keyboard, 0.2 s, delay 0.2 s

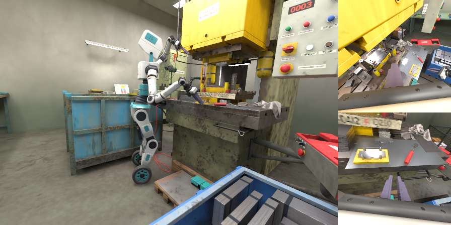R 282 90 1215, 71 64 29, 40 -2 -92, 16. L 194 -409 1634, 76 62 -19, -24 0 -97, 0. Base. Camera 890, 1 16 99, 100 -4 0

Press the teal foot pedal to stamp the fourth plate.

R> a15 f44 w6 k2 q1 j4 x5
